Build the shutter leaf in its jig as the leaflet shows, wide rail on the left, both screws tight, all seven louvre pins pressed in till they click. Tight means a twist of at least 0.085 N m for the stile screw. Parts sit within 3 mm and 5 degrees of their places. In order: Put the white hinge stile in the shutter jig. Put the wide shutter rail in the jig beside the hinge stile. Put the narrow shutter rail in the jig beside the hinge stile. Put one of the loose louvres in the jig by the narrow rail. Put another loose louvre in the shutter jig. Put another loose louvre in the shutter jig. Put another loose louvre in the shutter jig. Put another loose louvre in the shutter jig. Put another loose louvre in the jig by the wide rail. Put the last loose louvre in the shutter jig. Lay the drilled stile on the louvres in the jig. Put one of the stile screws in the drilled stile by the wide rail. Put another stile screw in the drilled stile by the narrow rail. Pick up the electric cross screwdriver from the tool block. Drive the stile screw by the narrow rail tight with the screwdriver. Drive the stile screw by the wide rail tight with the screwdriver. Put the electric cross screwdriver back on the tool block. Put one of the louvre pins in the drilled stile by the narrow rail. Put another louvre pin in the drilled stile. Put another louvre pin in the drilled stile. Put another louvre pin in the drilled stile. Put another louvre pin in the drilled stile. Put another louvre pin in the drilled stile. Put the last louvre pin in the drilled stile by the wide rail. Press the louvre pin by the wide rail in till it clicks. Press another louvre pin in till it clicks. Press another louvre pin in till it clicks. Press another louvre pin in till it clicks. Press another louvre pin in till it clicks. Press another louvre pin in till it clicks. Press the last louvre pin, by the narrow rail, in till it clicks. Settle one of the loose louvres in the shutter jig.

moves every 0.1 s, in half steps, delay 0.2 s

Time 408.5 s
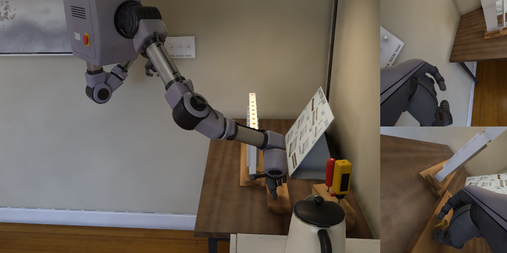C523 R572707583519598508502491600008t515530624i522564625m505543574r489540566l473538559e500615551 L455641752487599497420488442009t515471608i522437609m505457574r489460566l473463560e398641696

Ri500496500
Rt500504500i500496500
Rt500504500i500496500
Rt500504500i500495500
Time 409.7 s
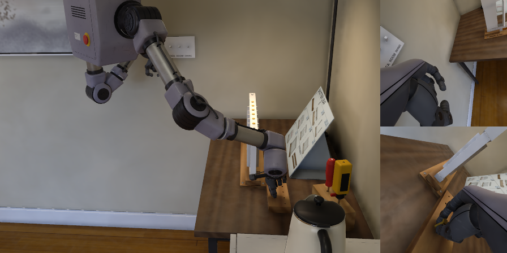C523 R572707583519598508502491600000t515539624i521553625m505543572r489540564l473538558e500615551 L455641752487599497420488442009t515471608i522437609m505457574r489460566l473463560e398641696

R500474500m500500497r500500497l500500498
R500470500m500500497l500500498
R500468500i499493497r500501498l500501498
R500474500m500501498
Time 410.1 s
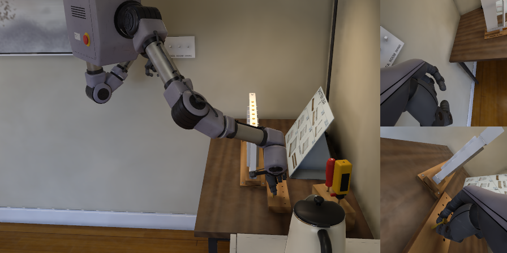C523 R572704583519598508502491600000t515539624i521553626m505543568r489540561l473538555e499612548 L455641752487599497420488442009t515471608i522437609m505457574r489460566l473463560e398641696

Rm500501498r500501499l500501499
R500498500
hold
hold
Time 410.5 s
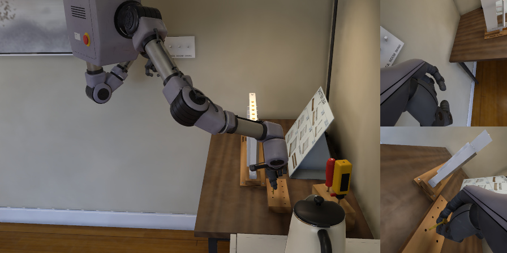C523 R572699583519598508502491600000t514539624i521553625m505544565r488541559l473539553e499608544 L455641752487599497420488442009t515471608i522437609m505457574r489460566l473463560e398641696

R506488523502496500500
R511476549504492502500
R517464573506488501500
R519458585508486503500
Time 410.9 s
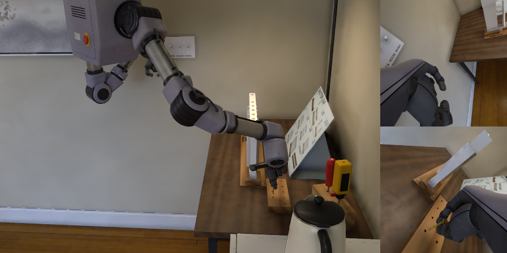C523 R572698585519598509501491600000t514539624i521553625m505544565r488541558l473539553e499609544 L455641752487599497420488442009t515471608i522437609m505457574r489460566l473463560e398641696

R520452597510484503500
R519448607510484501500
R517446609508482501500
R515444609508482501500
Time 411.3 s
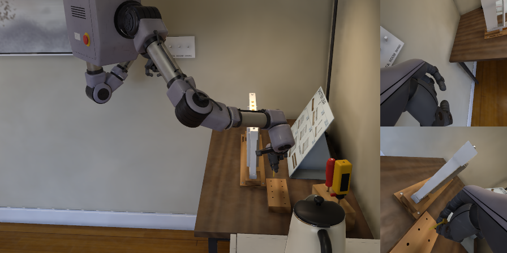C523 R576689602516597516491485598000t514539624i521553625m505544565r488541558l473539553e502613550 L455641752487599497420488442009t515471608i522437609m505457574r489460566l473463560e398641696

R513442611508482499500
R509442610506484497500
R505444606504484498500
R503442606504482498500
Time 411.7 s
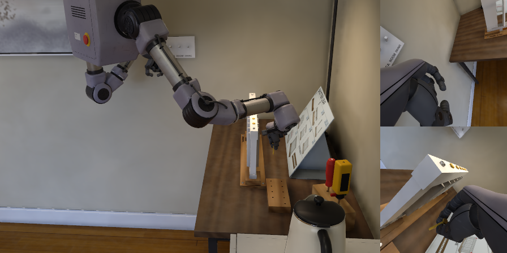C523 R579677626513596524479479595000t514539624i521553625m505544565r488541558l473539553e507618563 L455641752487599497420488442009t515471608i522437609m505457574r489460566l473463560e398641695

R501440608504482496500
R497440609502484496500
R495440609500486496500
R493440611498488496500
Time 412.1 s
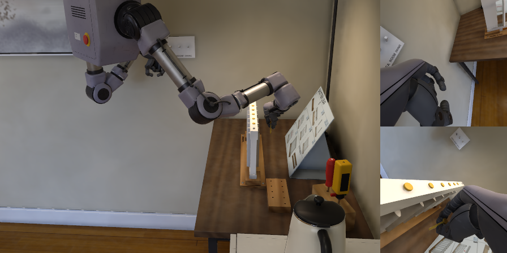C523 R579665649512595528466477591000t514539624i521553625m505544565r488541558l473539553e512623581 L455641752487599497420488442009t515471608i522437609m505457574r489460566l473463559e398641695

R493444611498490496500
R489446614496492498500
R485450614494494499500
R480456617492496499500
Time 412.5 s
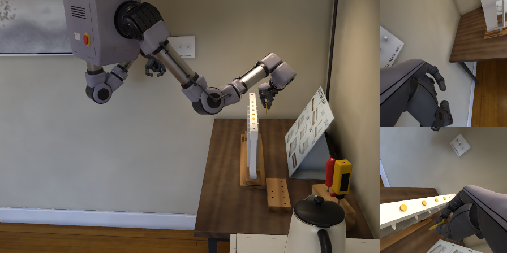C523 R578652672513595528457479588000t514539624i521553625m505544565r488541558l473539553e514624604 L455641752487599497420488442009t515471608i522437609m505457574r489460566l473463560e398641695

R475472609490496499500t502507498r500501499l500501499
R472482603488496499500
R473498587488496499500
R476512565492498499500
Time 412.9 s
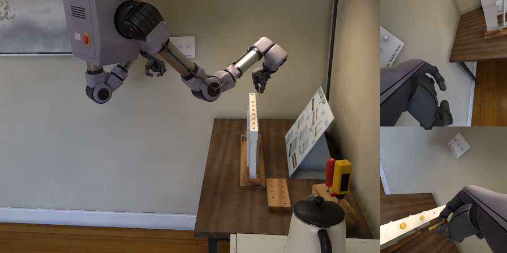C523 R574643696512597523454485587000t514539624i521553625m505544565r488542558l472539553e514618629 L455641752487599497420488442009t515471608i522437609m505457574r489460566l473463560e398641695

R483520536496498498500
R492522517498500498500
R498518504
R500512500
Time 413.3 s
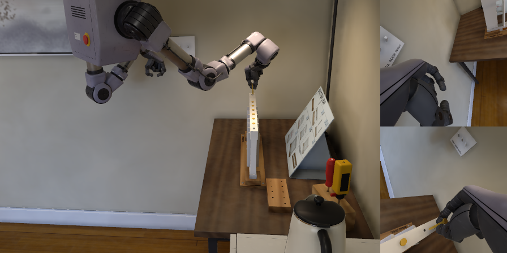C523 R569645711512598517452490587000t515539624i521553625m505544565r488542557l472540552e510613643 L455641752487599497420488442009t515471608i522437609m505457574r489460566l473463560e398641695

hold
R502502500
hold
hold
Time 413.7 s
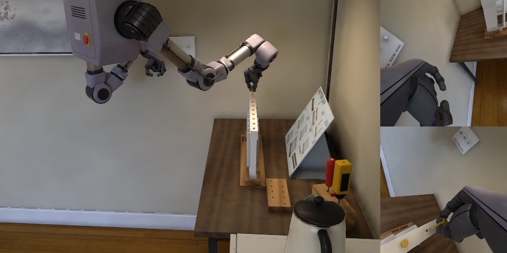C523 R569648711513598517452491587000t515539624i521553625m505544565r488542557l472540552e509613643 L455641752487599497420488442009t515471608i522437609m505457574r489460566l473463560e398641696

hold
R500504498
R500508498
R500510498
R500508498
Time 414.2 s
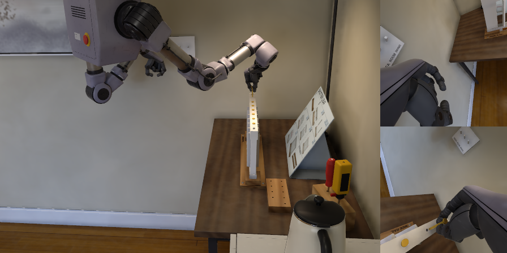C523 R569648711513598517452491587000t515539624i521553625m505544565r488542557l472540552e510613643 L455641752487599497420488442009t515471608i522437609m505457574r489460566l473463560e398641696

R500508500
R500510500
R500510498
R500512496
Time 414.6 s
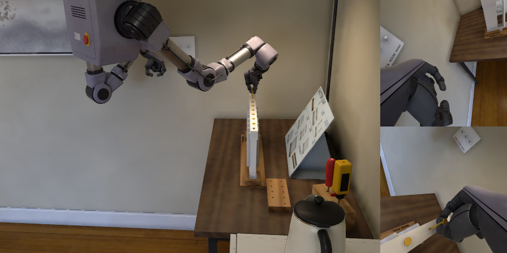C523 R569650711512598517452491587000t515539624i521553625m505544565r488542557l472540552e509614643 L455641752487599497420488442009t515471608i522437609m505457574r489460566l473463560e398641696

R500500500
R498498500
Rt503507498
hold
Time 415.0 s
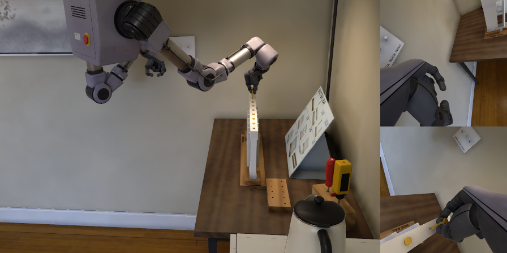C523 R569650711513598517452491587000t514539624i521553625m505544565r488542557l472540552e509614642 L455641752487599497420488442009t515471608i522437609m505457574r489460566l473463560e398641696

hold
R500500500
R500498498
R500492498
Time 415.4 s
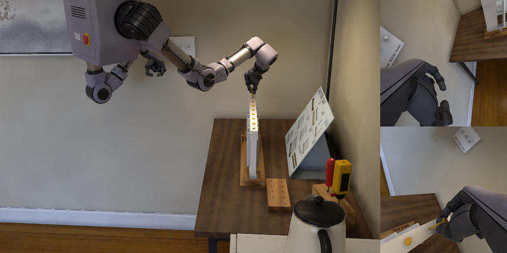C523 R569650711513598517452491587000t515539624i521553625m505544565r488542557l472540552e509614643 L455641752487599497420488442009t515471608i522437609m505457574r489460566l473463560e398641696

R502488500
R502488502
R500492500
hold
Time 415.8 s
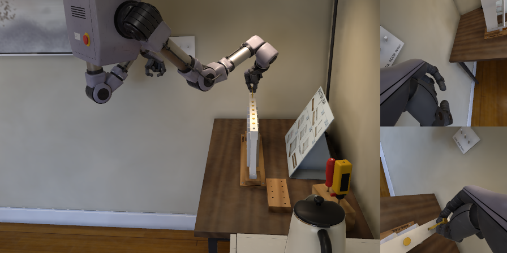C523 R569648711513598517452491587000t515539624i521553625m505544565r488542557l472540552e510614643 L455641752487599497420488442009t515471608i522437609m505457574r489460566l473463560e398641696

hold
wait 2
R500504502
R500506504
R500508504
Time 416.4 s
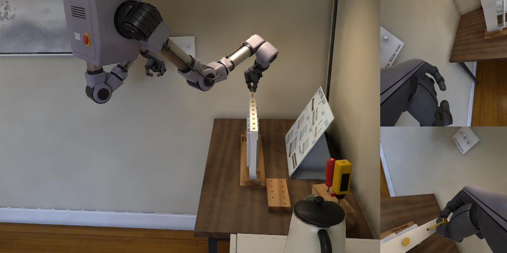C523 R569648711513598517452491587000t515539624i521553625m505544565r488542557l472540552e510613643 L455641752487599497420488442009t515471608i522437609m505457574r489460566l473463560e398641696

R500508502
R500506500
R500506500
hold
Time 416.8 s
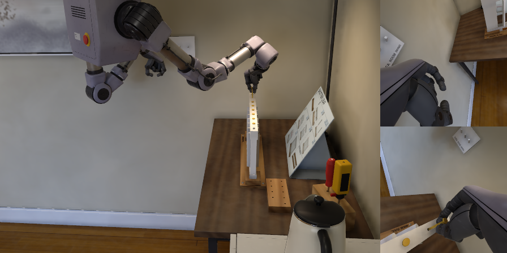C523 R569649711512598517452491587000t515539624i521553625m505544565r488542557l472540552e510613643 L455641752487599497420488442009t515471608i522437609m505457574r489460566l473463560e398641696

hold
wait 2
R500502498
R500504498
R502508498
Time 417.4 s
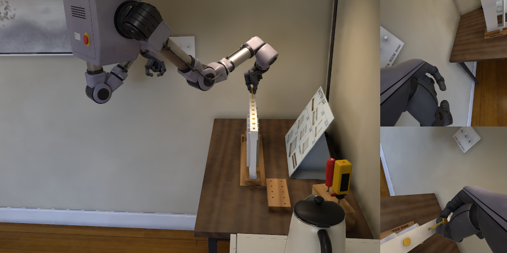C523 R569650711513598517452491587000t515539624i521553625m505544565r488542557l472540552e510613643 L455641752487599497420488442009t515471608i522437609m505457574r489460566l473463560e398641696

R502510498
R502510498
R500510498
R500508498
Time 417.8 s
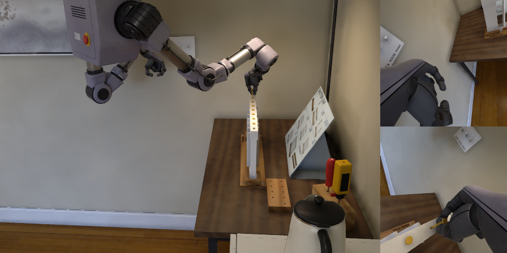C523 R569651711513598517452491587000t515539624i521553625m505544565r488542557l472540552e510614642 L455641752487599497420488442009t515471608i522437609m505457574r489460566l473463560e398641696

R500506498
hold
R500502500
hold
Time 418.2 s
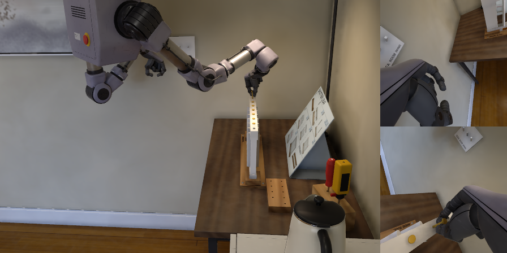C523 R569653711513598517452491587000t515539624i521553625m505544565r488542557l472540552e510614642 L455641752487599497420488442009t515471608i522437609m505457574r489460566l473463560e398641696

hold
Rt501505499i499496499
Rt500501500i500499500
Rt500499500i500500499
Ri500500499
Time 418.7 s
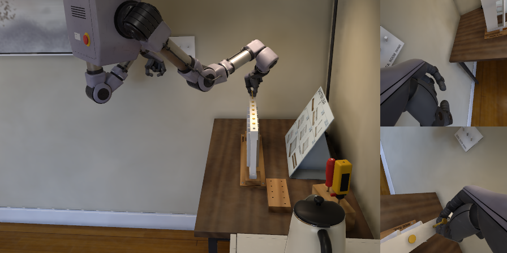C523 R569653711513598517452491587000t515539624i521553626m505544565r488542557l472540552e510614642 L455641752487599497420488442009t515471608i522437609m505457574r489460566l473463560e398641696

Rt500499500i500501500
Rt500499500i500501500
Rt500496500i500504500
Rt501493500i501507500m500499504r500499503l500499503
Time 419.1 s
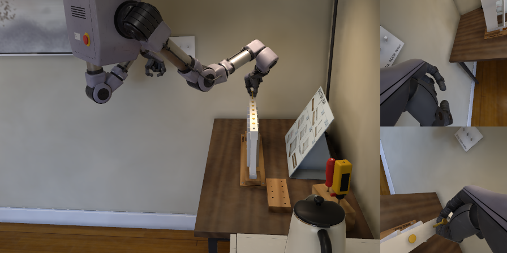C523 R569653711513598517452491587000t515538625i521555625m505544565r488542557l472540552e509614642 L455641752487599497420488442009t515471608i522437609m505457574r489460566l473463560e398641696

Rt501491500i501509500m500500506r500499505l500499504
Rm500499507r500498506l500499504
Rm500500505r500499505l500499504
Rm500500503l500499503
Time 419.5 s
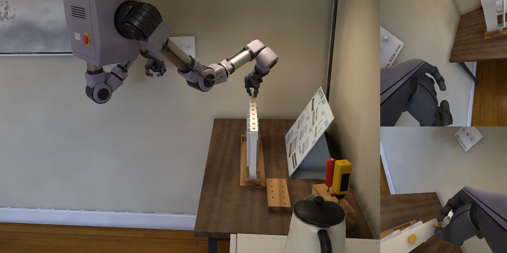C523 R569653711513598517452491587006t515531625i522561625m505544568r488542560l473539555e509614642 L455641752487599497420488442009t515471608i522437609m505457574r489460566l473463560e398641696

R500496500m500500502r500500502
R500486500
R500476500l500500501
R500470500
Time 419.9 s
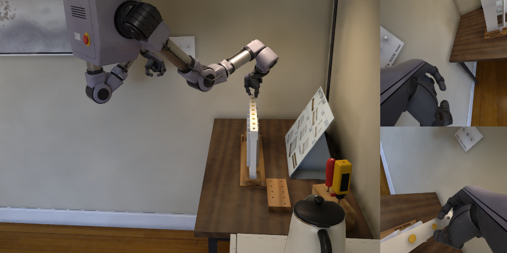C523 R569653710513598517452491587011t516528625i522565625m505543573r489540565l473538559e509614642 L455641752487599497420488442009t515471608i522437609m505457574r489460566l473463560e398641696

R500474500
R500486500
hold
R500500500
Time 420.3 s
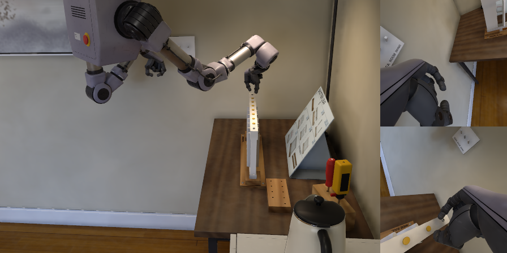C523 R569648711513598517452491587011t516528625i522565625m505543574r489540566l473538560e510613643 L455641752487599497420488442009t515471608i522437609m505457574r489460566l473463560e398641696

hold
Ri500502501
Rt519509499i502518502m500500510r500499503
Rt542527489i504544496m500517538r500502523l500499509
Rt549546473i506560483m500564550r498534551l498513534
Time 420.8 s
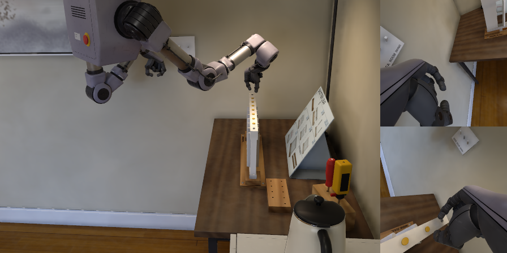C523 R569647711513598517452491587012t516528625i522566626m505543574r489540566l473538560e510613643 L455641752487599497420488442009t515471608i522437609m505457574r489460566l473463560e398641696

Rt530557459i506553476m500599524r493587540l490553542
Rt497553460i504531480m500591489r491596510l484579518
Rt486533475i502514489r494567484l486566495
Rt491511492i501506494m500510492l493532485
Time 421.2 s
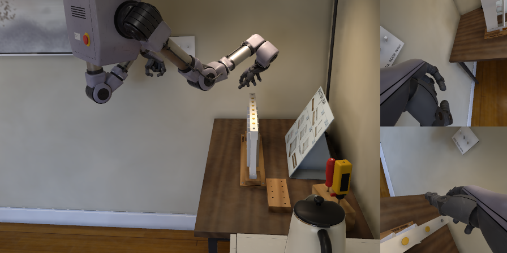C523 R569647710513598517452491587031t572580592i529631609m505622624r485597621l467568603e510613643 L455641752487599497420488442009t515471608i522437609m505457574r489460566l473463560e398641696

Rt499497503i499488510m500486510r499506494l498509493
Rt497483511i495456525m500445520r503473515l502493505
Rt487470512i492423524m500408494r507422509l510453513
Rt474458506i492423510m500416460r508405472l516424489
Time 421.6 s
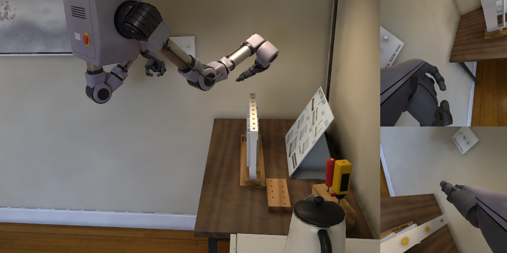C523 R569647711513598517452491587021t559599579i529632608m505639614r480639603l457618590e510613643 L455641752487599497420488442009t515471608i522437609m505457574r489460566l473463560e398641696

Rt469459496i496453499m500453451r505433452l513435463
Rt476471493i498483497m500487470r501477457l506468461
hold
Rt495496497m500499497r500500493l500499494
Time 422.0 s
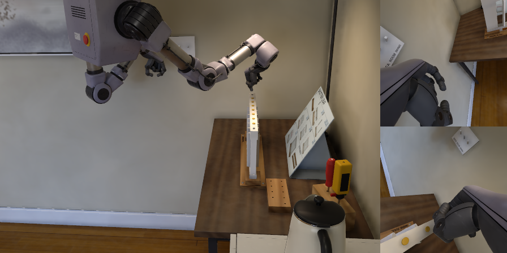C523 R569647710513598517452491587000t531554586i521550625m505545580r489541578l473539573e510613643 L455641752487599497420488442009t515471608i522437609m505457574r489460566l473463560e398641696

R502500500500500504500t498498498i500495498m500500498l500500496
R506498497503500514500
R512494495509502525500i500497499
R514492495511504533500i500498499
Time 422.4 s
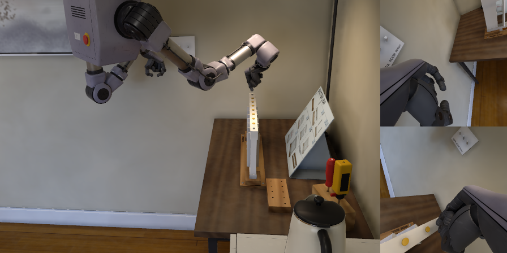C523 R569647711510598517452490587000t522545581i521549625m505544575r489540567l473537561e510613643 L455641752487599497420488442009t515471608i522437609m505457574r489460566l473463560e398641696

R511498493514504537500
R507514493513504531500i500499500
R503528494508504521500i500499500
R498530496505502512500i500499500
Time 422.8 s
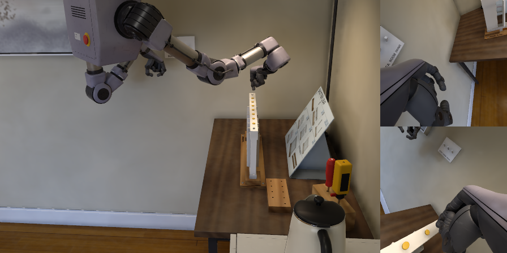C523 R571647710487596525459472587000t522544580i520546624m505544574r489540566l473537560e519607639 L455641752487599497420488442009t515471608i522437609m505457574r489460566l473463560e398641696

R500524498i500501500
R500516500
R500510502
hold
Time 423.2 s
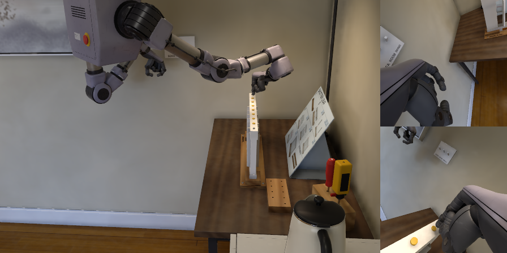C523 R571652709481594529462466586000t521544580i520546624m505544574r489540566l473537560e523605638 L455641752487599497420488442009t515471608i522437609m505457574r489460566l473463560e398641696

hold
hold
R500508500
R500516500
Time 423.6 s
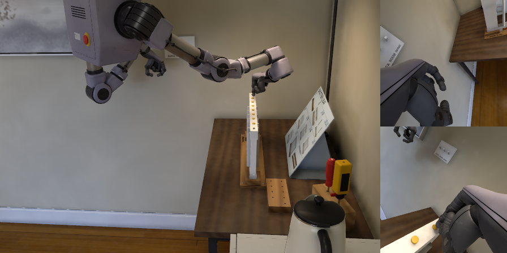C523 R571653709481594529462466586000t521544580i520545624m505544574r489540566l473537560e523604638 L455641752487599497420488442009t515471608i522437609m505457574r489460566l473463560e398641696

R500516500
R500512500
R500512500
R500516498
